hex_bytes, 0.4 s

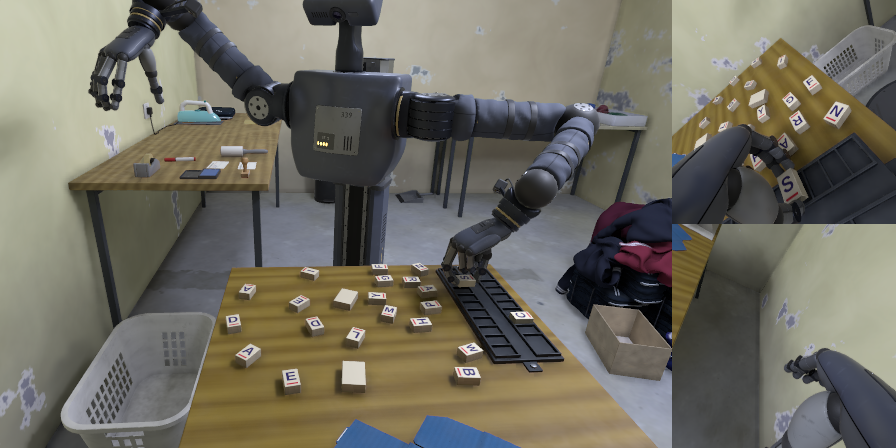R -381 98 846, 0 100 0, -38 0 -93, 96, tips 15 -12 123, 21 106 124, 4 106 125, -13 107 122, -28 104 102. L 278 421 768, 0 100 0, 100 0 8, 31, tips 15 -21 125, 23 -68 125, 7 -67 126, -10 -41 58, -22 -41 52. Base. Camera 465, 1 38 93, 100 -3 0

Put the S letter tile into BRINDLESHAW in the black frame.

8008008008008008000008008008008008008008008008008008008008008008007F97E98958027FF872D43800800800800800800800800800800800800800800800800800800
